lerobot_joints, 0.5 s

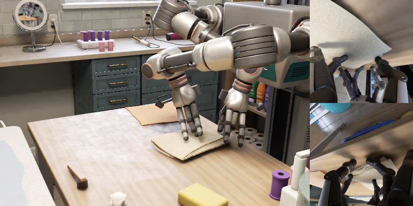R joints 101 -19 -108 113 85 -83 62, 346 149 20, 28 -15 -95, 34 94 -5, 23, tips 0 -21 145, 23 103 129, 0 19 146, -23 99 132. L joints 95 19 -110 94 -76 95 -55, 427 117 32, -27 32 -91, -61 -78 -9, 68, tips 0 44 145, 23 -98 133, 0 -42 146, -23 -98 133. Torso joints 655. Base. Camera 1076 1087 506, -43 -84 -32, -89 45 1
{"right_j1.pos": 101.0, "right_j2.pos": -19.3, "right_j3.pos": -108.1, "right_j4.pos": 113.2, "right_j5.pos": 84.9, "right_j6.pos": -83.5, "right_j7.pos": 61.6, "right_grip.pos": 18, "right_thumb_x.pos": 0.0, "right_thumb_y.pos": -21.3, "right_thumb_z.pos": 144.5, "right_index_x.pos": 23.0, "right_index_y.pos": 102.8, "right_index_z.pos": 129.0, "right_middle_x.pos": 0.0, "right_middle_y.pos": 19.4, "right_middle_z.pos": 146.3, "right_ring_x.pos": -23.0, "right_ring_y.pos": 99.3, "right_ring_z.pos": 132.2, "left_j1.pos": 95.1, "left_j2.pos": 19.3, "left_j3.pos": -109.6, "left_j4.pos": 94.1, "left_j5.pos": -76.4, "left_j6.pos": 94.6, "left_j7.pos": -54.8, "left_grip.pos": 54, "left_thumb_x.pos": 0.0, "left_thumb_y.pos": 43.8, "left_thumb_z.pos": 145.0, "left_index_x.pos": 23.0, "left_index_y.pos": -97.9, "left_index_z.pos": 133.3, "left_middle_x.pos": 0.0, "left_middle_y.pos": -41.7, "left_middle_z.pos": 146.5, "left_ring_x.pos": -23.0, "left_ring_y.pos": -98.2, "left_ring_z.pos": 133.1, "t1.pos": 654.8, "forward.pos": 0.0, "left.pos": 0.0, "turn_left.pos": 0.0}

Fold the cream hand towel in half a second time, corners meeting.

{"right_j1.pos": 101.2, "right_j2.pos": -18.4, "right_j3.pos": -107.9, "right_j4.pos": 112.0, "right_j5.pos": 85.2, "right_j6.pos": -83.4, "right_j7.pos": 59.4, "right_grip.pos": 18, "right_thumb_x.pos": 0.0, "right_thumb_y.pos": -21.8, "right_thumb_z.pos": 145.2, "right_index_x.pos": 23.0, "right_index_y.pos": 103.0, "right_index_z.pos": 129.1, "right_middle_x.pos": 0.0, "right_middle_y.pos": 18.9, "right_middle_z.pos": 146.2, "right_ring_x.pos": -23.0, "right_ring_y.pos": 103.0, "right_ring_z.pos": 128.5, "left_j1.pos": 94.8, "left_j2.pos": 19.3, "left_j3.pos": -109.7, "left_j4.pos": 94.0, "left_j5.pos": -76.8, "left_j6.pos": 94.3, "left_j7.pos": -54.8, "left_grip.pos": 54, "left_thumb_x.pos": 0.0, "left_thumb_y.pos": 43.4, "left_thumb_z.pos": 145.0, "left_index_x.pos": 23.0, "left_index_y.pos": -102.1, "left_index_z.pos": 129.3, "left_middle_x.pos": 0.0, "left_middle_y.pos": -41.7, "left_middle_z.pos": 146.5, "left_ring_x.pos": -23.0, "left_ring_y.pos": -102.3, "left_ring_z.pos": 129.2, "t1.pos": 654.7, "forward.pos": 0.0, "left.pos": -0.1, "turn_left.pos": 0.0}
